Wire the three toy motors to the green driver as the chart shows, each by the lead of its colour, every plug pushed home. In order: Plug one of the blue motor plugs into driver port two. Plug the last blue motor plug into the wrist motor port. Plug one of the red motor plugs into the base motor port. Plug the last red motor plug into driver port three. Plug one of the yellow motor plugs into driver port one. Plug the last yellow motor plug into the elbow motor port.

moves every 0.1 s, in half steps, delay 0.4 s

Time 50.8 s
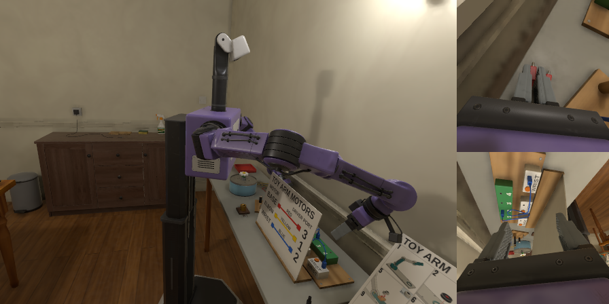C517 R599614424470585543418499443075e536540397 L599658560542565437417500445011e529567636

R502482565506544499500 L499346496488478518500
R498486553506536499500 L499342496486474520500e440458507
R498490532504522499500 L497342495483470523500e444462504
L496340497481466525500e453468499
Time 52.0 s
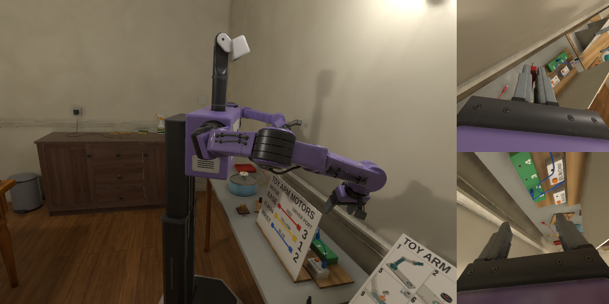C517 R604608447497584554400500495075e529538391 L598579559548566442459459419011e505546642

L502348476463446534500
L505350472462446532500
L506354467462448530500e617468461
L507360461462450530500e611452451
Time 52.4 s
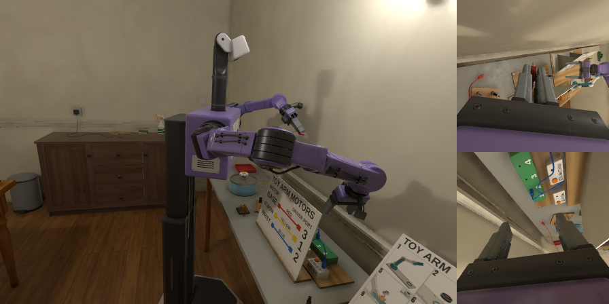C517 R604608447497584554400500495075e529538391 L598556558552565445491440420011e511547642

Re502494502 L509372451464452528500e602440442
L511386443465454526500
L513406431467456524500
L514426423468460520500
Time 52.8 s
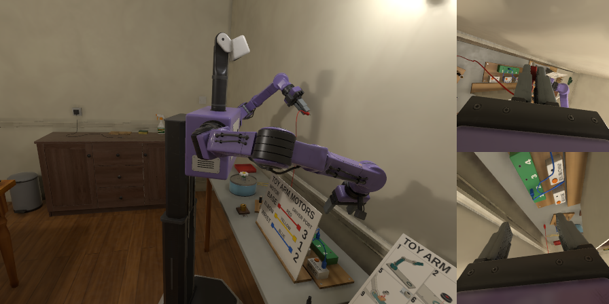C517 R604608447497584554400500495075e529538391 L598530553556564448528426438011e530545637

L518450412472464519500
L520468404474468518500
L521486396477474516500
L522498390479476512500
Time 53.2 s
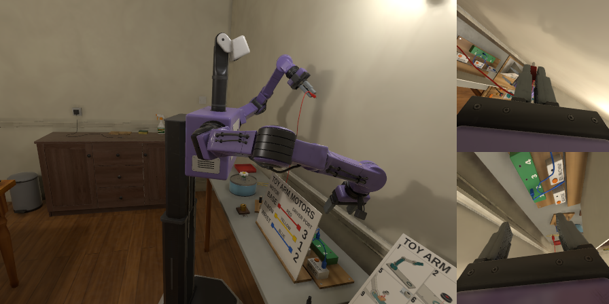C517 R604608447497584554400500495075e529537391 L600508543560564452557424470011e549531623

L523504386482480511500
L521506386486484510500
L521506388488488508500
L518504391491492506500
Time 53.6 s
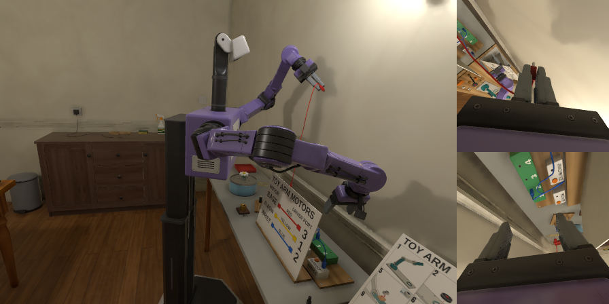C517 R604608447497584554400500495075e529537391 L603503528562564454568427490011e556525613

L519504400493494503500
L518502406498496502500
L516500415
L514500425
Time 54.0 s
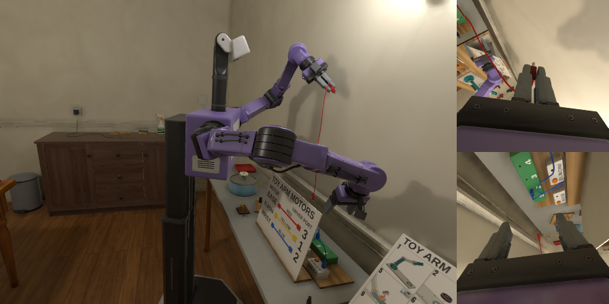C517 R604608447497584554400500495075e529537391 L607504506562564455573432506011e565519595

L512500437
L512500447
L510498459
L506498467
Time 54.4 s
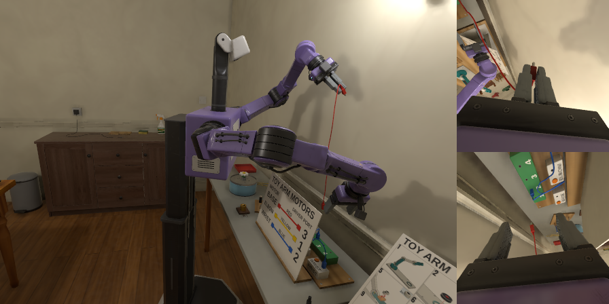C517 R604608447497584554400500495075e529537391 L610504491562564456575434508011e567517584

L504500478
L502500490500500500500
hold
hold
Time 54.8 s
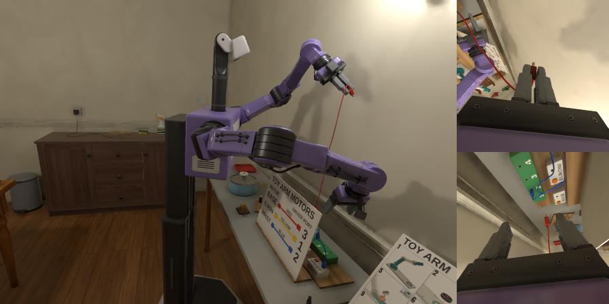C517 R604608447497584554400500495075e529537391 L612504481562564456574434508011e567515575

hold
hold
hold
hold
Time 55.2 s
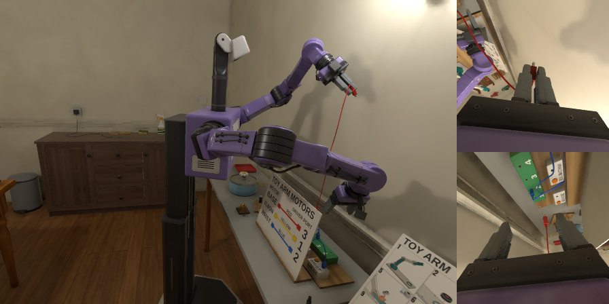C517 R604608447497584554400500495075e529537391 L612504478562564456574434508011e567515572

hold
hold
hold
hold
